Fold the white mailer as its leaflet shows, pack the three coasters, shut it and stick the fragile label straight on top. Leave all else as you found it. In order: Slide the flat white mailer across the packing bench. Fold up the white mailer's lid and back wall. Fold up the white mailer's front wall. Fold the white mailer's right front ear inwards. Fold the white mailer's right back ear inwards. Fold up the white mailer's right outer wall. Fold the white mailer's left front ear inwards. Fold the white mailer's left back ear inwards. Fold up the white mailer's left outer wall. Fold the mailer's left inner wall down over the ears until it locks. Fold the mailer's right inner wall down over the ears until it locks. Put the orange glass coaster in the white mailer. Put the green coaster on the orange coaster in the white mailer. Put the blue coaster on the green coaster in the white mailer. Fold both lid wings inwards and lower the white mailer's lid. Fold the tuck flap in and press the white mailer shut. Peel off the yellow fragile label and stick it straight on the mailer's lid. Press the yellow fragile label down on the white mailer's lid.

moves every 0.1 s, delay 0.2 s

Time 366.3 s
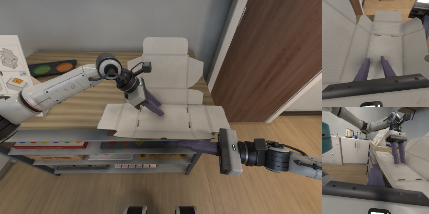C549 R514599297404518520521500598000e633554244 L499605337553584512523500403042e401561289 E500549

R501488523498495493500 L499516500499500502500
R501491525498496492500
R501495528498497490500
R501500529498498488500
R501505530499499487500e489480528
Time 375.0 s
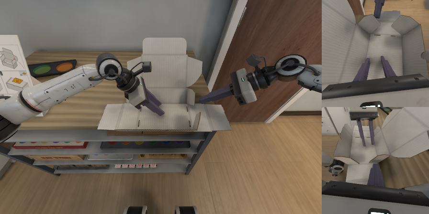C549 R540594340428567519525500597000e627541263 L499604337553584513523500403042e401561289 E500549

R523497456472522526500 L500492490500499501500
R522499458472522526500 L499500491
R519502460471521526500 L499508493500499500500
R514508464471521527500 L499513496
R508515468471522527500 L499516499
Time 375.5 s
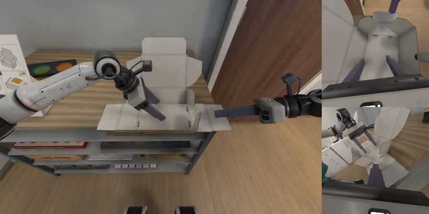C549 R551594319412542523545555571000e636542237 L499602333551585513525500403082e400560288 E500549

R503522474472521525500 L499516500
R499527479473520524500 L499517500
R494531490479516519500
R489534503488510511500
R489527508494504504500
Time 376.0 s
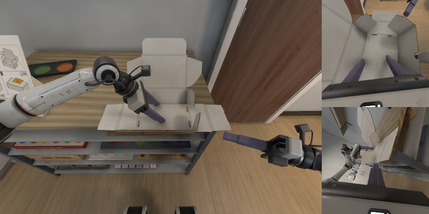C549 R555605302413514546520598508000e637541227 L499605333553584514525500403082e399562288 E500549

R494513505
hold
R501500501500500500500
hold
R500501502
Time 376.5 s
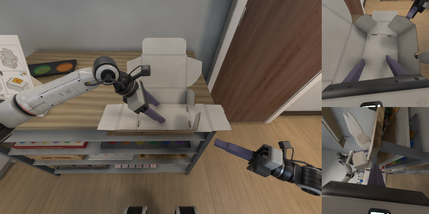C549 R551614303415512551514599500000e636546233 L499604333553584514525500403082e399562288 E500549

R496501509
R490502519e497506517
R486504525e495510522
R485504527
R490498519
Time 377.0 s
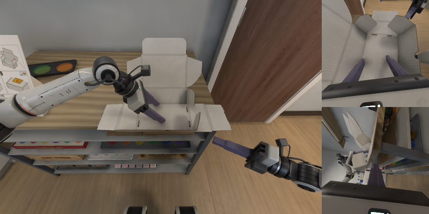C549 R549614307415512551514599500000e636547236 L499605333553584514525500403082e399562288 E500549

R497487510500500499500
R500481503499500497500
R500479501499499496500
R498479501499497496500
R496480501499494496500
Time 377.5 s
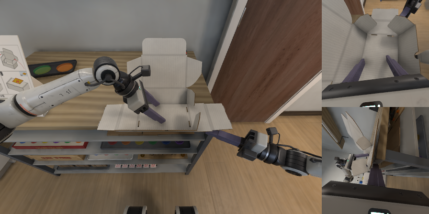C549 R545610315415514550516599500000e635548239 L499605333553584514525500403082e399562287 E500549

R493482501498491494500
R492486502497488489500
R491489504496487487500
R490492504495488487500
R488494504494489489500
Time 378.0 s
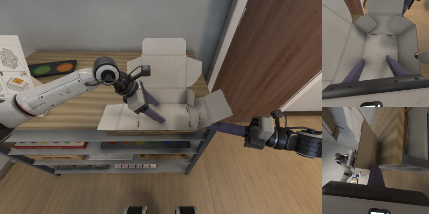C549 R542600315411527538529596500000e636542236 L499605332553584514525500403082e399562287 E500549

R484494503495491492500
R480495502496495495500
R479497502498498497500
R491500501
R511504501500500503500
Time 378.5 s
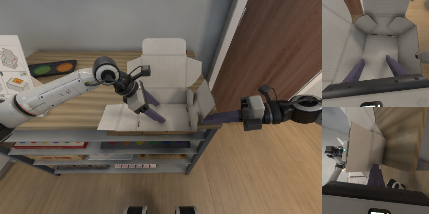C549 R533595316413546518547588500000e634539248 L499605333553584514525500403082e399562287 E500549

R524509501500500504500
R525515501500500503500
R516513502
R507507502
hold
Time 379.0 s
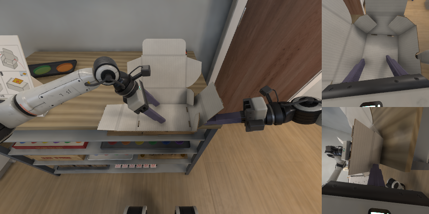C549 R540598316412544518544590501000e635541244 L499605332553584514525500403082e399562287 E500549

hold
R519494504502498498500
R537487506504496496500
R545484507506495495500
R544485507506494495513
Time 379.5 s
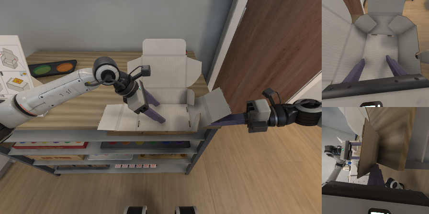C549 R547597317412545517546589504000e636540241 L499605332553584514525500403082e399562287 E500549

R544485508505494495500
R541482508506493494524
R524467509512489490500
R506452510518484486530e498487511 L499517500499500502497e502506499
R491451511520482484500 Le501502500
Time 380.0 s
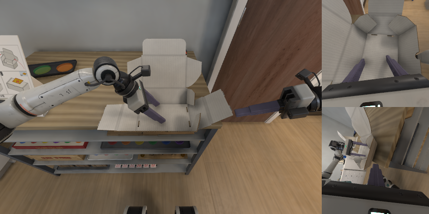C549 R570587320416552513554582521000e636538239 L499605332553584514525500403082e399562287 E500549

R481459511519483484536 L499514500
R465477509517484486500 L498501499
R450492508515485488506 L495485498499500502460
R441500507514487489500 L485468494500500501460
R440503505515488489504e483483534 L474458490501500500460
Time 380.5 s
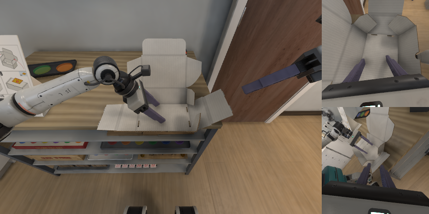C549 R562567324429569510560553560036e634531247 L498604332552584513525500403079e398560287 E500549

R441507504514488489500e480482535 L467459487500500500461
R442512505513488490503e476484537 L463461484
R445520504512490492500e473488536 L461466480
R447527503510491493500 L460474476
R452532502509492494500 L459489469
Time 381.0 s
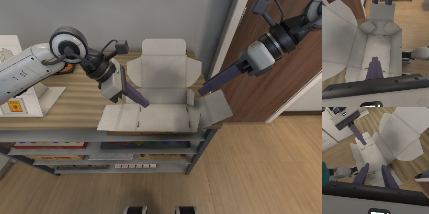C549 R530569327442581513550522584048e623523267 L484585326551585514526500403000e387551282 E500549

R457535502508494494500 L459503462500501498500
R467537501506495496500 L469513459501502493500
R477539501504496497500 L482518460502504487500
R490542501e488512512 L499525464503506480500
R497541500501500500500e494514507 L511530471505506476500
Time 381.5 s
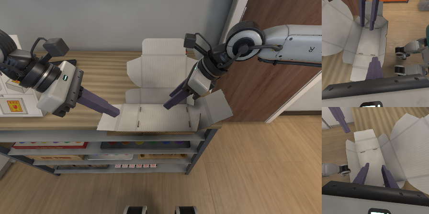C549 R504588328451585519538502592048e605523286 L463581306558580514524500403000e365545248 E500549

R500532500e497512504 L514539486504503481500
R500522500 L511544502503501489500
R501517501 L501532515501501495500
R501515501 L491515522500501499500
R502516500 L490503527500503501500
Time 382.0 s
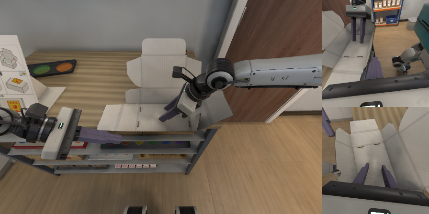C549 R502604328451585520537500593048e603527288 L467598297580558514518500402000e362543235 E500549

L495498530500505501500
L504492529500506500500
L511489526500505500500e511513530
L518489521500505500500
L524491516500505500500
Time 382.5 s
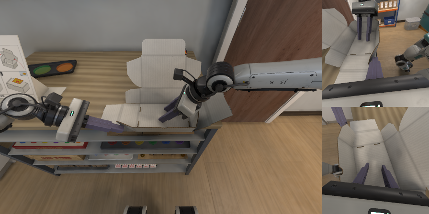C549 R502605329449584521537500593048e604529288 L465600311582557508510500401000e366553246 E500549

L528495509500505500500
L530499503500504500500
L529505495
L524506493500501500500
L500500503500500500500
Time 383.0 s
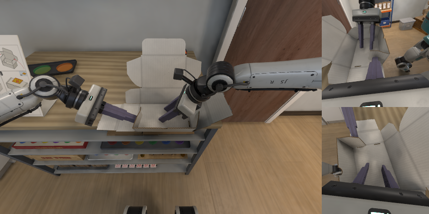C549 R502604329449584521537500593048e604528288 L478596317582557500500500400000e373559261 E500549

L475493514500498500500
L460494514500496500500
L456499508500495500500
L452505511500494505500
L452509519499495509500
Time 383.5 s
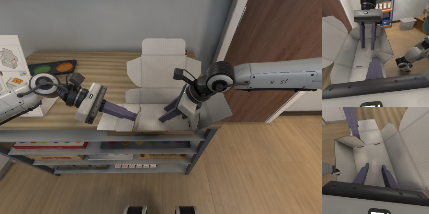C549 R502604329449584521537500593048e604528288 L474595319582558502503500400000e372558259 E500549

L463509535499497508500
L477506550499499506500
L488504560e526507544
L495502562e532504548
L500502559e536502546
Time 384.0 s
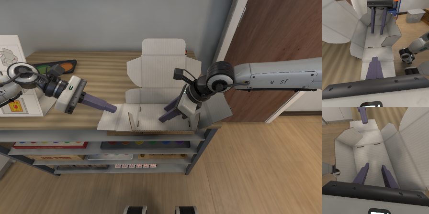C549 R502604329449584521537500593048e604528288 L453598334575566507510500400000e372556260 E500549

L506503553e538499542
L519506538
L531508522
L537509511
L536509504
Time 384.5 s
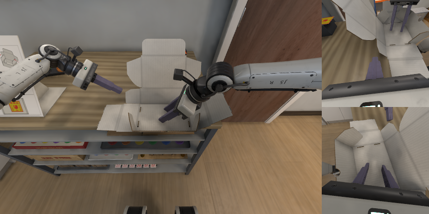C549 R502605329449584521537500593048e603529288 L455599361574567506509500400000e391557283 E500549

L519507493
L500504484500499500500
L489502479500498500500
L489501475500497499500
L494498474499495499500
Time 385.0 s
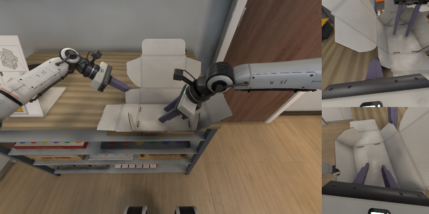C549 R502605329449584521537500593048e604529288 L467602359574567508511501401000e390560282 E500549

L500494475499494500500
L508490478499492500500
L515488481500491500500
L521488486500491499500
L526491491499491499500
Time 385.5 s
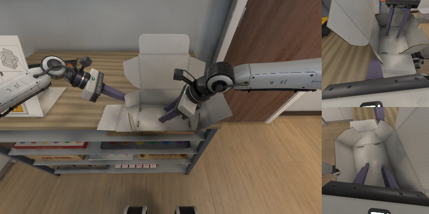C549 R502605329449584521537500593048e604529288 L467599345572567517523500403000e378558269 E500549

L529497497499493499500
L530502502499495500500
L527508509499497500500
L522510512
L503502501
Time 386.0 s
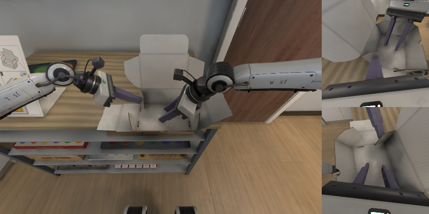C549 R502605329449584521537500593048e604529289 L480596342569567527536500407000e379557272 E500549

L483492489
L469490488500503500500
L466494493500507500500
L465500499500509500500
L467503503500509500500
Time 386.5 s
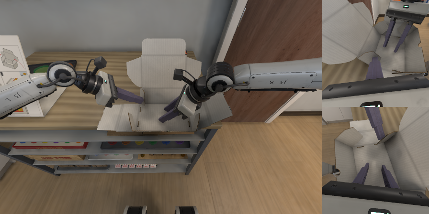C549 R502605329449584521537500593048e604529289 L476594340570567525534500406000e377556268 E500549

L479503504499506500500
hold
hold
L500501502500500500500
hold
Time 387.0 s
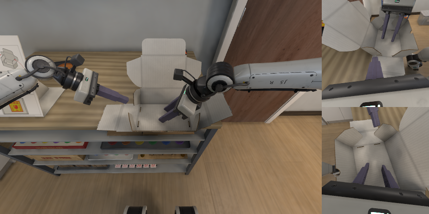C549 R502605329449584521537500593048e604529288 L465595340572567518524500403000e375556266 E500549

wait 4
L500502502
hold
hold
hold
L490501482488491489500e485496476
L481500463475481478500
L475499456471478474500
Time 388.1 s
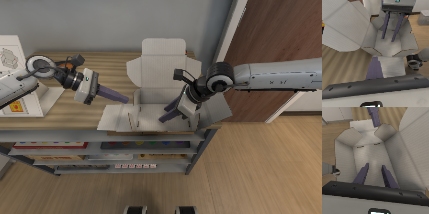C549 R502605329449584521537500593048e603529288 L465594340573566517525498403000e375556266 E500549

L476499457471478474500
L479502459470478474500
L482505462470479474500
L488511467471479473500
L494518472471478474500
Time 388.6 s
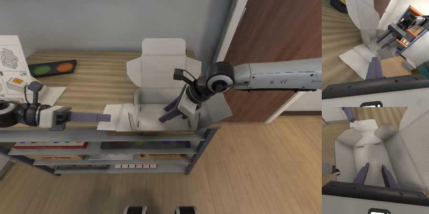C549 R502605329449584521537500593048e604529288 L452595316590537524543434438000e363547238 E500549

L499524477472479475500
L502528483475481477500
L508532495482487484500
L512533506490493492500
L509521507
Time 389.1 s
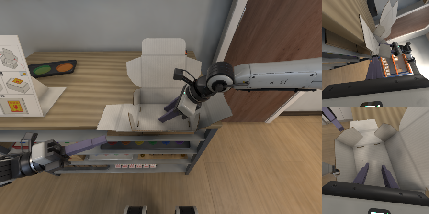C549 R502605329449584521537500593048e604529288 L450607302588513546518402494000e361541229 E500549

L503507503
hold
L500501502499500500500
L500501502
hold
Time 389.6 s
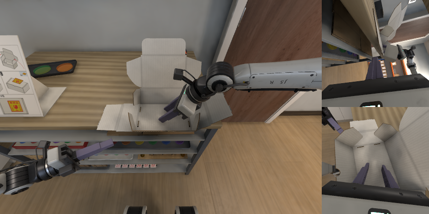C549 R502605329449584521537500593048e604529288 L453614304586512549514401499000e363551232 E500549

hold
hold
hold
L500500501500500500500
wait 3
L506501511
L512501522500499500500
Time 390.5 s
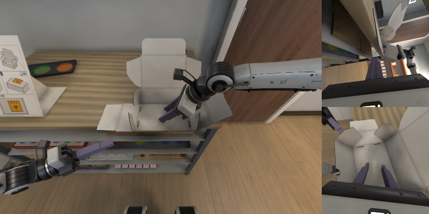C549 R502605329449584521537500593048e604529288 L454613304586512549514401500000e363550232 E500549

L514500526
L513499523
L508492515500500501500
L502485506499500502500
L499481501499500503500
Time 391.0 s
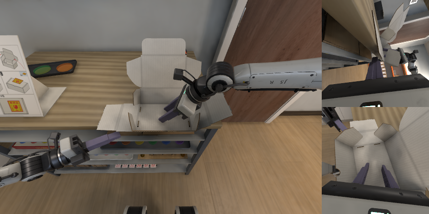C549 R502605329449584521537500593048e604528288 L460613314586512550514401499000e364557236 E500549

L501480501500501504500
L504481501499505505500
L506481502498509506500
L507486503497511509500
L507490505496511511500
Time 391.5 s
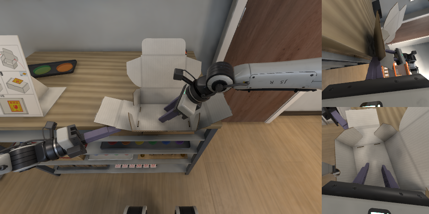C549 R502605329449584521537500593048e604529288 L461603314587518547521402500000e363550235 E500549

L509492506495512512500
L511493507495512511500
L513494506495510509500
L517495504496507507500e506500524
L520496503497503505500
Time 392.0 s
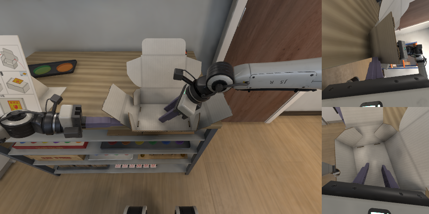C549 R502605329449584521538500593048e604529288 L466596316589540523542409499000e364548244 E500549

L519498502499501502510
L500502501500500499508
L478506501499500496523
L468510504
L468511510499501500540
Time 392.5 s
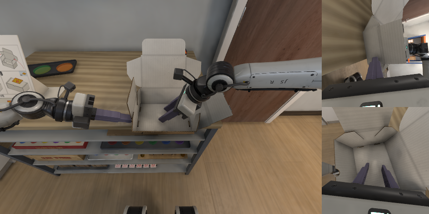C549 R502604329449584521537500593048e603528288 L472594317587546517547412499000e365547249 E500549

L466504516499502503500
L463496522498503505500
L462492525498503506500
L464491524498503506500
L477495516
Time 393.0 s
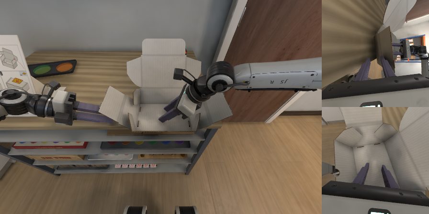C549 R502604329449584521537500593048e604528288 L451596324586549513549413500040e365547248 E500549

L491499507
hold
hold
hold
hold
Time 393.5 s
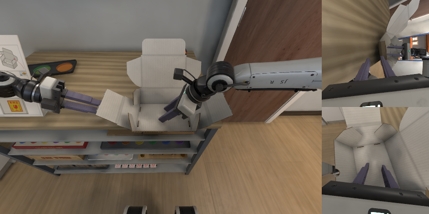C549 R502604329449584521538500593048e604528288 L443593329585552511553415500040e366547251 E500549

L501502501
L501503501
hold
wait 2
R503501500499500497503
R506486500498498494517
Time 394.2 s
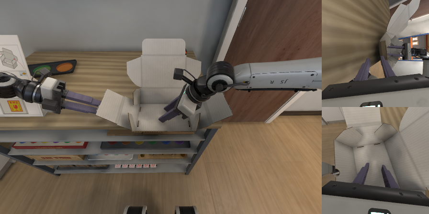C549 R502604329449584521538500593048e604528288 L443594329584552511553415500040e366547251 E500549

R513467501498493489500
R522455500497488483540
R529458499496485480540
R531466499496485480540
R533476500496488483530
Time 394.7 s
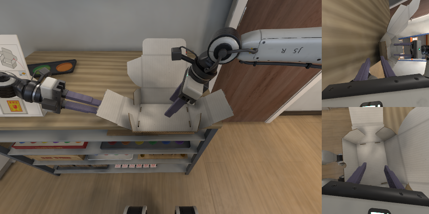C549 R511588329468594510522497597088e600517288 L443594329585552511553415500040e366546250 E500549

R533484501497490486519e492484499
R532493502497491488500
R530499502498493489500
R522509501499495492500
R513517501499497495500
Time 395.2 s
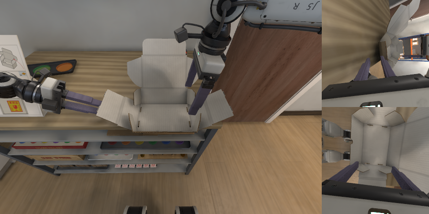C549 R528581329492600501503499600127e597511287 L443594329585552511553415500040e366547250 E500549

R506520500
R501516500
R499510499
R497509498499500500483
R496509498
